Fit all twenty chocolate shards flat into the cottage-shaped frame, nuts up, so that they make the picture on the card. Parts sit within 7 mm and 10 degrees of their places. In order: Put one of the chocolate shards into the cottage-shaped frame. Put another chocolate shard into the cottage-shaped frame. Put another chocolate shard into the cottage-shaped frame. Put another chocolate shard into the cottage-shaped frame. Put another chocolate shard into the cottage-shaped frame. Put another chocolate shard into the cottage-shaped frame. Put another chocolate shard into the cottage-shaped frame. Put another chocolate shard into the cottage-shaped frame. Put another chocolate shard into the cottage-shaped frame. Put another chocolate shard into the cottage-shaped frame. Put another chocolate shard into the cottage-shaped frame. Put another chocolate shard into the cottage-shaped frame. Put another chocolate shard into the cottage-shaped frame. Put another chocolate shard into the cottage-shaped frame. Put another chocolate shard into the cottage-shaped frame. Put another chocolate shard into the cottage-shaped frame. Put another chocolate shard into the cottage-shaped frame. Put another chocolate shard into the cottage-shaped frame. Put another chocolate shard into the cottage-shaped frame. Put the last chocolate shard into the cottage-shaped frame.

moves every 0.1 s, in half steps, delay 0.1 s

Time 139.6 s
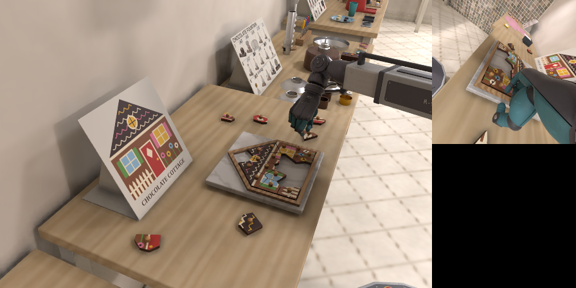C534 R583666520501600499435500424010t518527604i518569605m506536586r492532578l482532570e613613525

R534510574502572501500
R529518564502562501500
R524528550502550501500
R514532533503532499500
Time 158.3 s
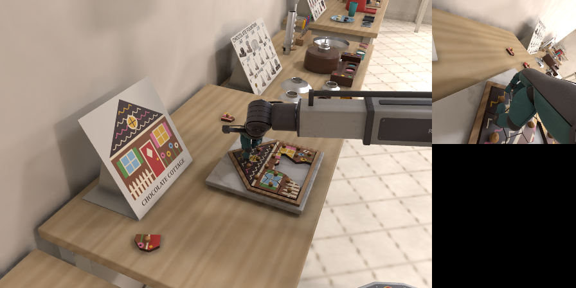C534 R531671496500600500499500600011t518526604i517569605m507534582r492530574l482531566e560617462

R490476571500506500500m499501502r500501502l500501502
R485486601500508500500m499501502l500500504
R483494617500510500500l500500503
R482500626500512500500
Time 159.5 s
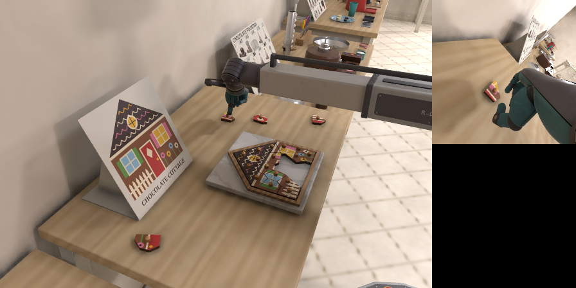C534 R522668559500600499518501598011t517527604i517569605m506536586r492531578l482532570e542615518

R498530525
R500518507
hold
hold
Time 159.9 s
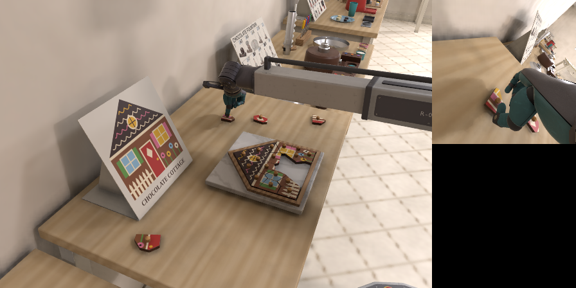C534 R521673566500600500520500598011t517527604i517569605m506536586r492531578l482532570e540620524

hold
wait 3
R501510503t500503500i500496500
R499520502t500505500i500495499
R499524502i501495499
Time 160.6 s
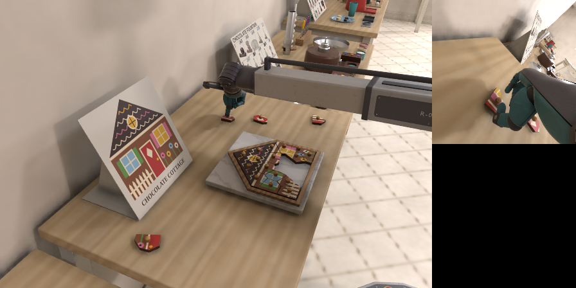C534 R521674566500600500520500598011t517527604i517569605m506536586r492531578l482532570e540621524

R500522500499500497500i501495499
R502516501i501495499
R502510501500500500500t500502500i500495499
Rt500503500i500496499
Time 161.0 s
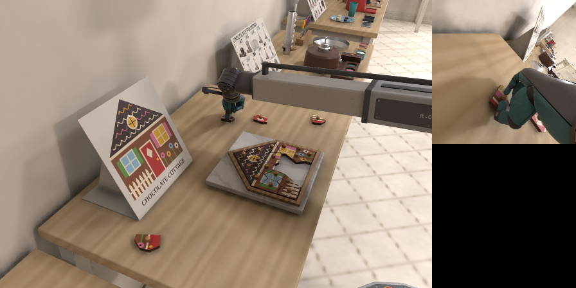C534 R521679566501600500520500598002t517532604i519561604m506536586r492531578l482532570e539625524

Rt500503500i500496499
Rt500499500i500499500
Rt501502498i501497498m500499499r500500498l501500499
R501496503t501504497i501495497m501498496r500499496l501499496
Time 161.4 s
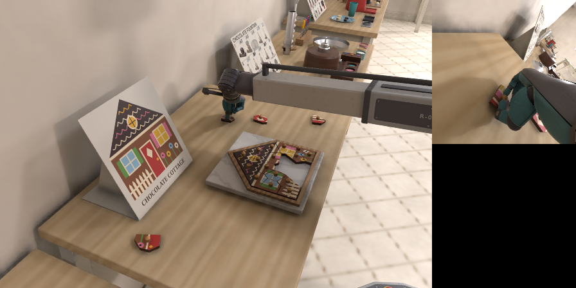C534 R521679566501600500520500598000t517534604i519559604m506536586r492531578l482532570e539625524

R501492503t501505497l502499496
R502480501t500505498i501494497m500498496r500499496l502499496
R502470497m500498496r500499496l501500496
R509454487m500498496r500499496l501499496
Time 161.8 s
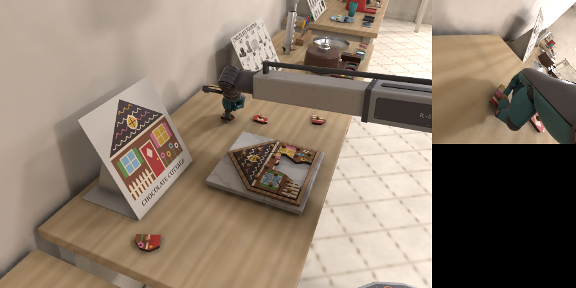C534 R521676566501600500520500598000t518535604i519558603m507534582r492530574l483531565e539623524

R519444472m500499496r500499496l501499496
R536446444m500499496r500499496l501500496
R548460419m500499496r500499496
R557478406499500502500m500499496r500499496l500500498
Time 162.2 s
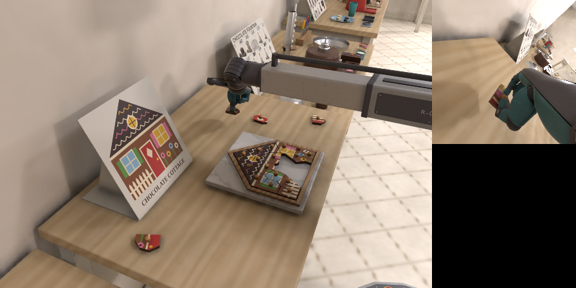C534 R526666557500600500520500598000t518536604i519558604m507532577r492529569l484530559e544614518

R562492399m500500496r500500496l500500498
R563500397
R563500397498498499500
R563500397m500501498r500500497
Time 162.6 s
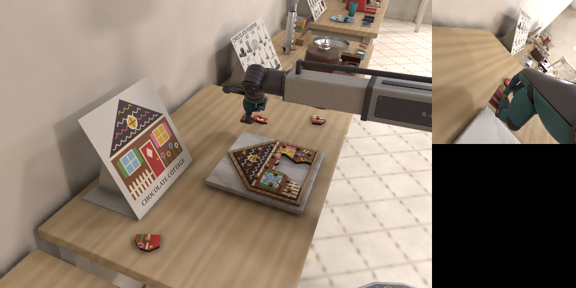C534 R539664536499600500520500598000t518536604i519558604m507532572r492528566l484531557e557612499

R564500396
R563502397497500501500
R563502397
R562502399
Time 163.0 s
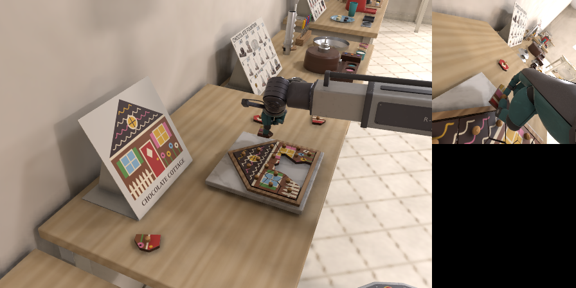C534 R552664514499600500519500598000t518536604i519558604m507533571r492528565l483531556e572611479

R558502404
R550510420498498499500
R540518438
R524522461
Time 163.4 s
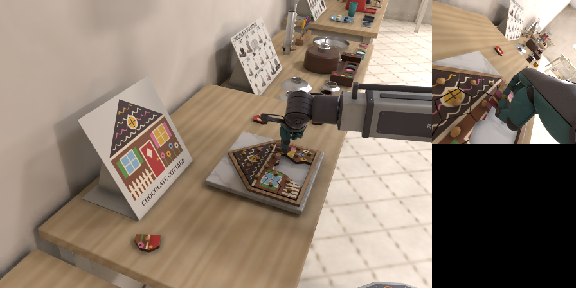C534 R563665495498600500518500598000t518536604i519558604m507533571r492528565l483531556e585612462

R514522480
R506516495
hold
hold
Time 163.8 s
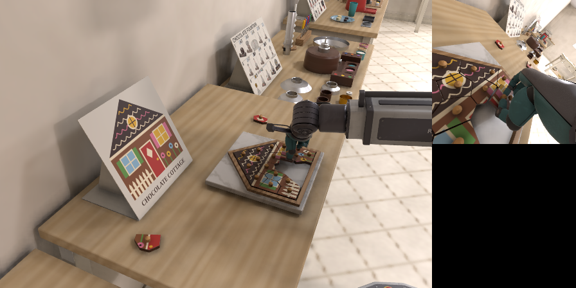C534 R566669491499600500518501598000t518536604i519558604m507533571r492528565l483531556e589615457

hold
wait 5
R499506502498498499500
R500512500498496499500
R502512501
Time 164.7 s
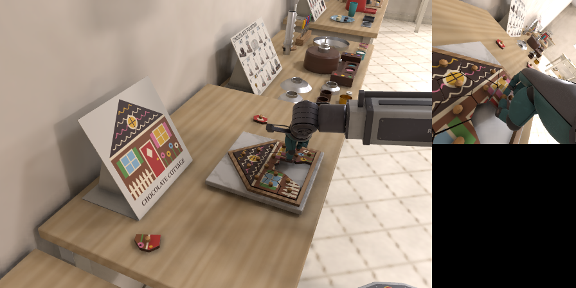C534 R565669491499600499517501598000t518536604i519558604m507533571r492528565l483531556e588615457

R501510503
R501510503
R501510503
R501510503
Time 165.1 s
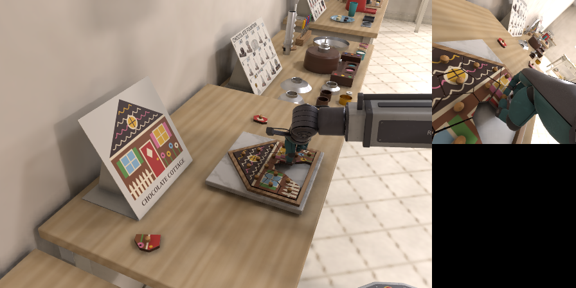C534 R566672491500600499516501599000t518536604i519558604m507533571r492528565l483531556e589617457

R499508504
R499506504
R499504504
hold
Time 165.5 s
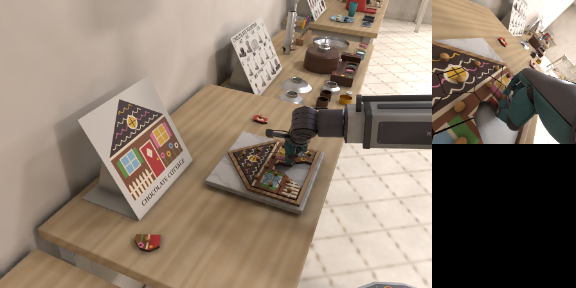C534 R565674491499600499516501599000t518536604i519558604m507533571r492528565l483531556e588618457

hold
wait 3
Rt500502499i501497499r500500499
R502502504t501500500i500500501r500500499
Rt500499500i500501500r499500500
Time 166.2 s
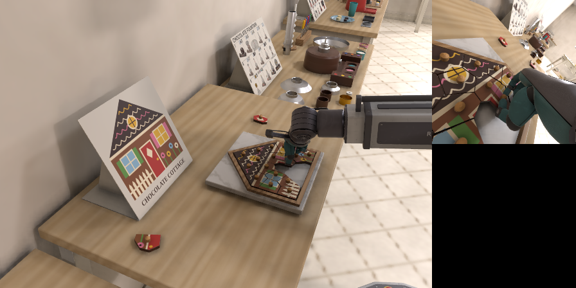C534 R565674491499600499516501599000t518536604i519559604m507533571r492528565l483531556e588619457

Rr499500500
Rt500499500i500501500r500500499
Rt500498500r500500499
R499498502t500494500i499505501m500500501r501500500l500500501
R499496502t499490500i498510501m500501508r500501505l499500505
R502492501t499494501i498509501m500502511r499501506l500499507
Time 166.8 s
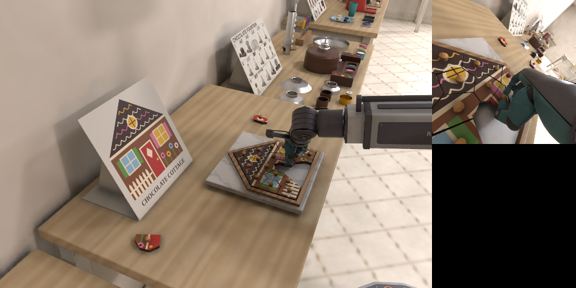C534 R566674491499600499516501599000t518532604i519561604m507533571r492528565l483531556e589619457

R502486504t499498499i499504500m500502511l500501509
R500476507t500501499m500501503r499502506l500501505
R496468517i500499500m499501503r500502505l500501503
R491470545500498500500m499501503r500501503l500501502
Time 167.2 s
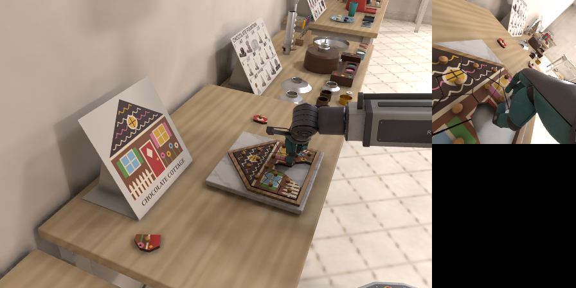C534 R566671491499600499516501599011t517526604i517569605m507534582r491530573l483531565e589616457

R487478576r500501503l500501502
R482490604500498500500m500501503l500501505
R480496622500498500500m500501502
R476500631
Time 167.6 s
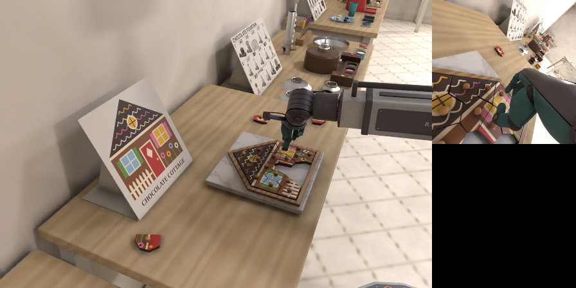C534 R563666505500600498515502599010t518527604i517569605m506535585r491531578l482532568e586612469

R478500632502498501500
R478500632503496499500
R478502632
R476504631502498501500
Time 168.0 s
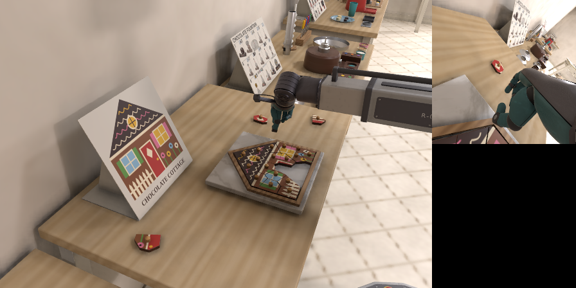C534 R558666532500600498513502599011t518527604i517569605m506536586r491532579l482532570e580612492

R478508625502498501500
R482518609
R487530586504498501500
R492534555
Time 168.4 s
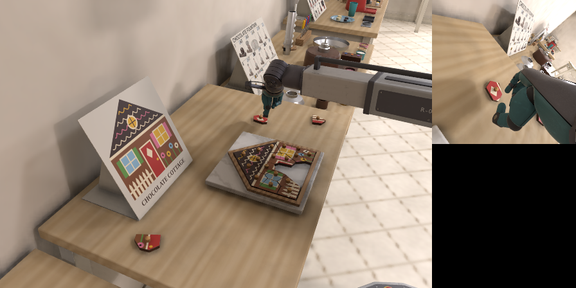C534 R554668557500600498512502599011t518527604i517569605m506536586r491532579l482532570e573614515

R495530525
R499520509
hold
hold
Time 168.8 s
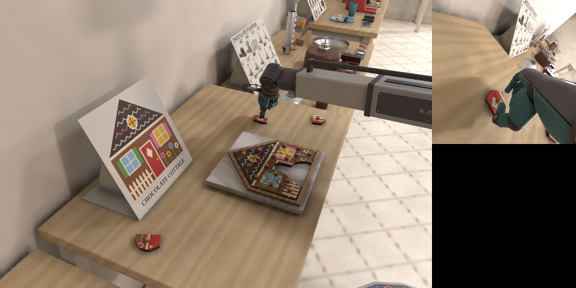C534 R553674565500600500511500599011t518527604i517569605m506536586r491532579l482532570e572620521

hold
hold
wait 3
R502510501t500501500i500498500
R502518501t500505500i501495499
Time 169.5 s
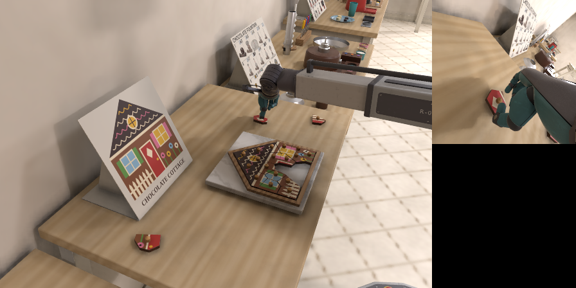C534 R553674565500600500511500599011t518527604i517569605m506536586r491532579l482532570e572620521

R502522501
R499522502i501495499
R499518502i500496499
R502510501t500501500i500496499
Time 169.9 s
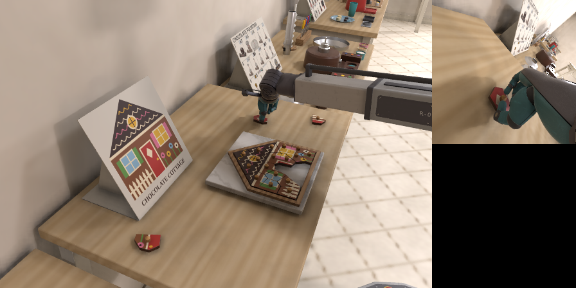C534 R553678565500600500511500599003t518532604i519563604m506536586r491532579l482532570e572623521

Rt500502500i501496499
Rt500503500i501496500
Rt500504500i500496500
R499500502t500500499i499500500
R499498502t500502498i500498498m500500499r500499497l500500499
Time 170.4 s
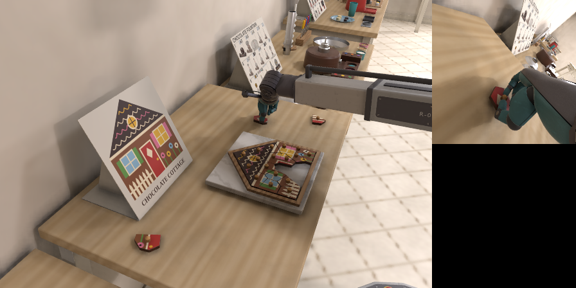C534 R553679565500600500511500599000t517534604i519559604m506536586r491532579l482532570e572624521

R499492502t501505497i501496497m500498496r500499496l501499497
R502478501500498500500r500499496l501499496
R502464497500494500500t500505498i501494497m500498496r500499496l502499496
R504450483500480500500m500498496r500499496l502500496
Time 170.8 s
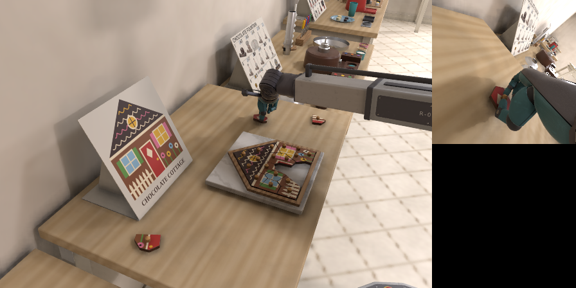C534 R552678565500600500511500599000t518535603i519559603m506535584r491531576l483531568e572623521

R503440468498462499500m501499496r500499496l501500496
R507450451497442501500m501499496r500499496l501499496
R507468440499428502500m500499496r500499496l500499496
R507486432499420502500i501494497m500499496r500499496l500500497
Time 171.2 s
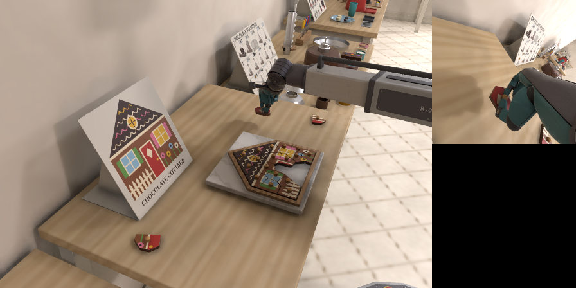C534 R553666558501600499485501599000t518536604i519559603m507533579r492530572l484530562e580613516

R507494430499418502500m500499496r500499496
R508498431499418502500m500499496r500499496l500501499
R508500431499418502500
R507502432496418502500m500500497r500500496l500501499
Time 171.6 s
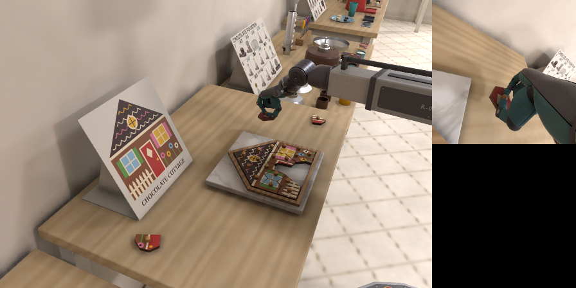C534 R555664544501600500433501575000t518536604i519559604m507532574r492528567l483530558e594611509

R506502431496418502500
R507500432497418501500
R508500431497416501500
R506500431496416499500
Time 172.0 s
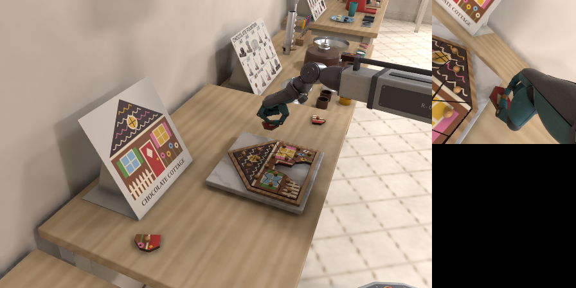C534 R556664531501600500405500532000t518536604i519559604m507532571r492528565l483531556e601611508

R506502431496418499500
R506502431496418499500
R507500430496416499500
R507500430496416499500
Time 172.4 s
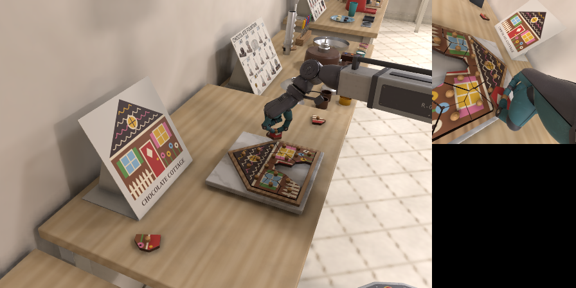C534 R558664514501600501406501467000t518536604i519559604m507532571r492528565l483531556e600611510

R506500431497418498500
R506500431497418498500
R507500430497418498500
R508502431497418498500
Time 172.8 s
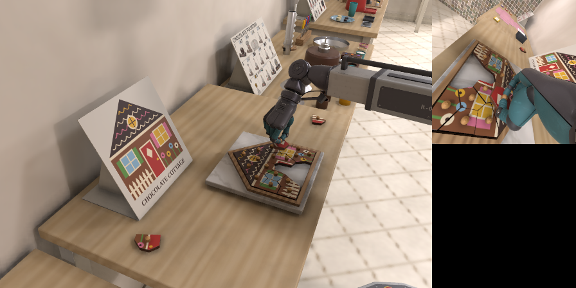C534 R559664499501600501441501419000t518536604i519559604m507532571r492528565l483531556e591611508

R506504434498420499500
R505510443498430499500
R504514452499442497500
R504522466498460496500
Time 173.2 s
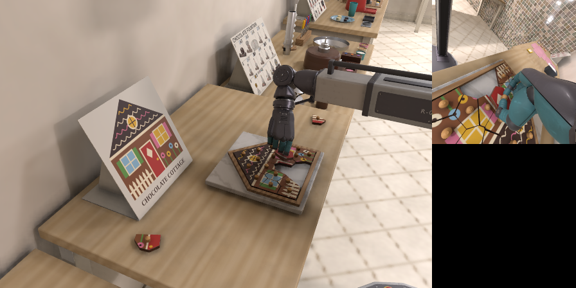C534 R560665485500600502492502400000t518536604i519559604m507532571r492528565l483531556e579612499

R504524481498476499500
R503516492498488499500
hold
hold
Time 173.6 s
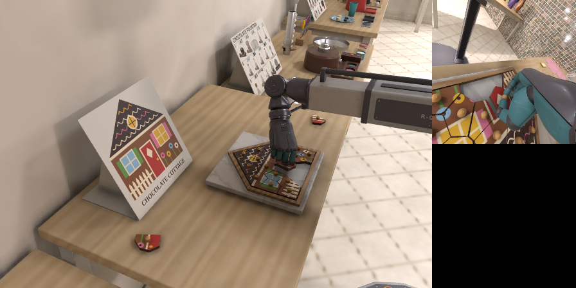C534 R561669480501600501514501401000t518536604i519559604m507532571r492528565l483531556e574615494

R501500503
hold
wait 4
R499504502500498500500
R499510502
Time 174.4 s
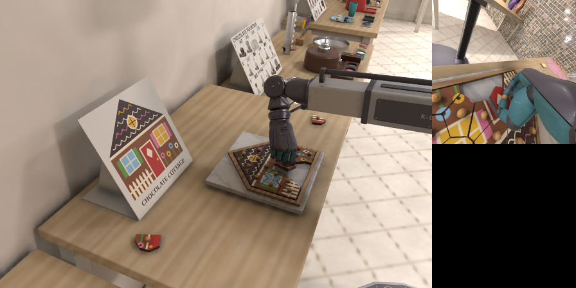C534 R561669480501600501514501401000t518536604i519559604m507532571r492528565l483531556e574616494

R502512501
R502510501497500501500
R501510503
R501510503
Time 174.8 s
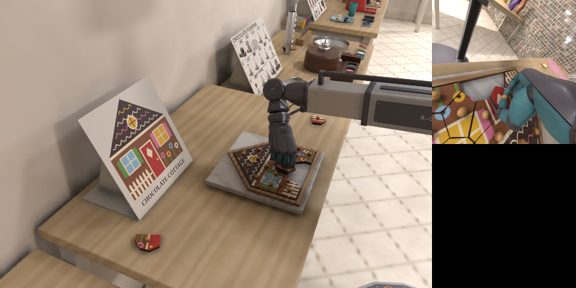C534 R561671480501600500514500401000t518536604i519559604m507532571r492528565l483531556e573617494

R501508503
R498508503
R498506503
hold
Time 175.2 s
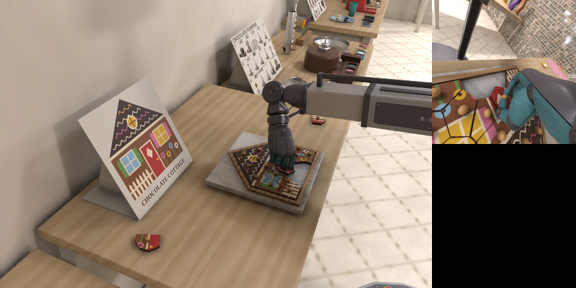C534 R560674480501600500514500401000t518536604i519559604m507532571r492528565l483531556e573619494

R499500502
hold
R501500503
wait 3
R502502501t500502499i501497498
R502504501t499500500i500499500r500499500
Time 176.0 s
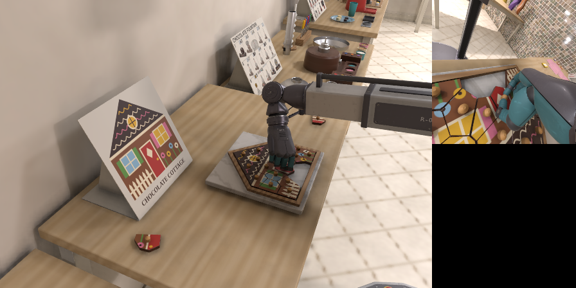C534 R560674480501600500514500401000t518536604i519559604m507532571r492528565l483531556e573620495

Rt500499500i500501500r500500499
R501502503r500501500
Rt501499500i500501500r500501500
Rt500498500i499501500
R501498503t500494500i499506501m500500501
R501496503t499490501i498510502m500501507r500500503l499501504
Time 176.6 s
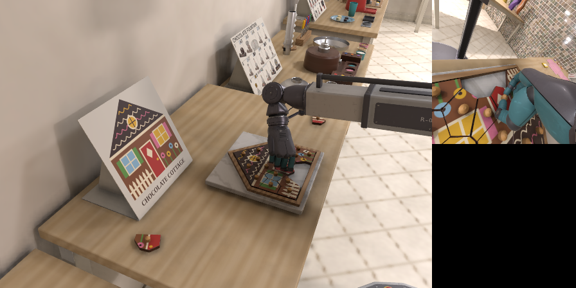C534 R560674480501600500515500401000t518534604i519561603m507532571r492529565l483531557e573620495

R501492503t500493502m500501506l499500506
R499486502t500498500i499503501m499504512r499502508l500500510
R498476499500502500500m499503509l500500506
R490466493500506500500i500499500m499503507r500501505l500501504
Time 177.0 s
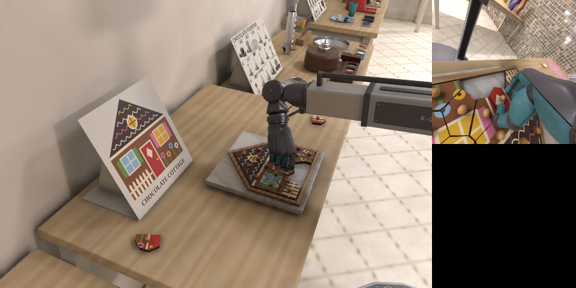C534 R560672480501600500514500401011t517526605i517569606m506534581r492530572l482531564e573619495

R467466477500522500500r500501503l500501502
R442474458500538500500m500501502r500501503l500501502
R418486439500554500500l500500504
R403494429499564502500r500500502
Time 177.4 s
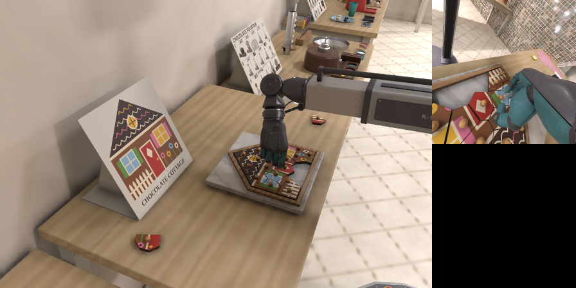C534 R551666473502600500495501400011t517527604i517569606m506536586r492531577l482532568e571613491

R398500423499568502500
R396500422499570504500
R394500421499570504500
R396498422499570504500
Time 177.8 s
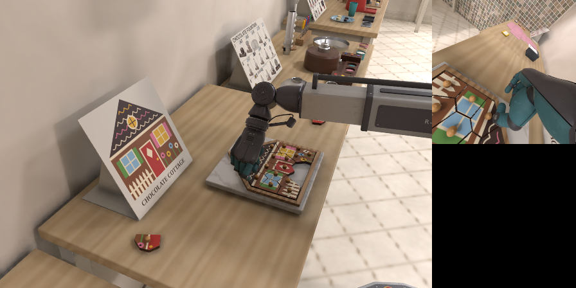C534 R530666457502600500449501414011t517527604i517569606m506536586r492531579l482532570e564613477

R396498422499570504500
R394500421499570504500
R394500421499570504500
R394500421501570503500
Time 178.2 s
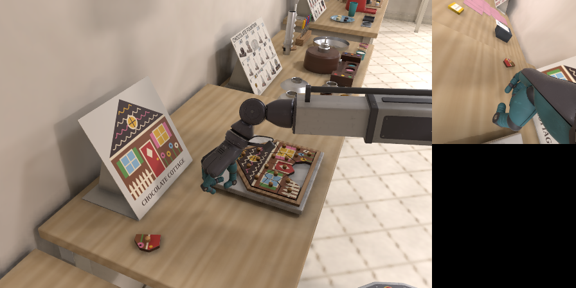C534 R508666441502600499414501449011t517527604i517569606m506536586r492531579l482532570e555613457

R394498421501570503500
R394498421502568504500
R394500421502568504500
R398504423502566504500
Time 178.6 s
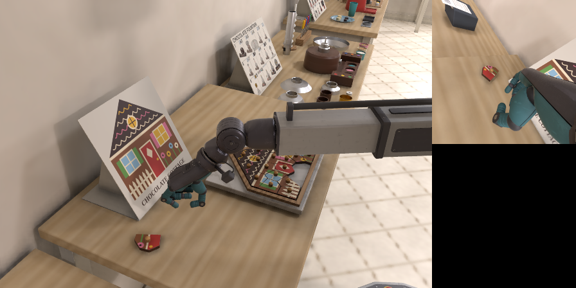C534 R486666424502600499400502496011t517527604i517569606m506536586r492531579l482532570e540613433

R411514435502558504500
R431526448501546503500
R457532468501528503500
R479530485502514501500
